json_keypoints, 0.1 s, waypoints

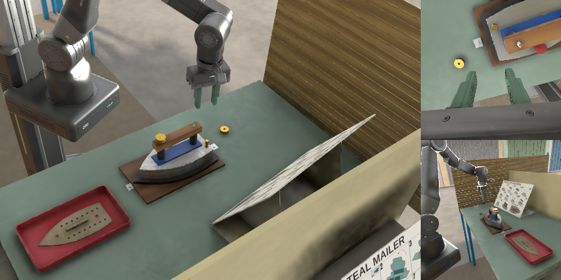R 554 23 180, 0 -1 -100, -61 -79 1, 40. Base. Camera 1009 -903 1036, -30 65 -70, 87 48 7
{"arm": {"points": [554.3, 23.4, 299.7, 572.1, 46.3, 179.5, 535.5, -0.9, 180.0]}, "base": [0.0, 0.0, 0.000]}

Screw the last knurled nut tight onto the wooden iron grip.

{"arm": {"points": [572.7, 81.7, 238.3, 573.8, 111.8, 118.4, 570.4, 52.1, 118.3]}, "base": [0.3, 0.0, -0.001]}
